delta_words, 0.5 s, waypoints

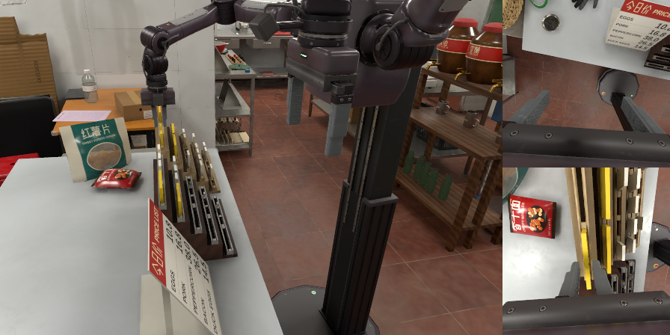R -304 472 1238, 0 100 0, 97 0 23, 19. L 94 196 504, 0 100 0, -34 0 94, 110. Base. Camera 743, 2 46 89, 100 -3 0

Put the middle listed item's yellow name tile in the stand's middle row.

R down 27 near 1 tipaway 0 L right 0 B500500500
